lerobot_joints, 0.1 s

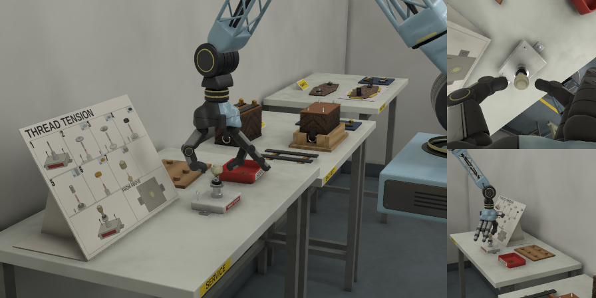R joints -15 31 -17 117 15 34 125, 633 5 95, 0 0 -100, -74 -67 0, 50, tips 0 -38 160, 30 123 159, 0 36 162, -30 119 162. Torso joints 533. Camera -93 1389 578, 44 -86 -27, -89 -46 0
{"j1.pos": -14.8, "j2.pos": 30.9, "j3.pos": -17.2, "j4.pos": 117.2, "j5.pos": 15.4, "j6.pos": 34.1, "j7.pos": 124.9, "grip.pos": 33, "thumb_x.pos": 0.0, "thumb_y.pos": -37.7, "thumb_z.pos": 159.5, "index_x.pos": 30.3, "index_y.pos": 122.9, "index_z.pos": 158.7, "middle_x.pos": 0.0, "middle_y.pos": 35.6, "middle_z.pos": 161.6, "ring_x.pos": -30.3, "ring_y.pos": 119.0, "ring_z.pos": 162.1, "t1.pos": 533.0}

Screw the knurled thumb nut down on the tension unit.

{"j1.pos": -15.6, "j2.pos": 29.1, "j3.pos": -18.1, "j4.pos": 117.3, "j5.pos": 14.6, "j6.pos": 35.5, "j7.pos": 125.6, "grip.pos": 33, "thumb_x.pos": 0.0, "thumb_y.pos": -38.1, "thumb_z.pos": 159.2, "index_x.pos": 30.3, "index_y.pos": 124.9, "index_z.pos": 156.7, "middle_x.pos": 0.0, "middle_y.pos": 36.0, "middle_z.pos": 161.4, "ring_x.pos": -30.3, "ring_y.pos": 123.8, "ring_z.pos": 157.3, "t1.pos": 533.0}
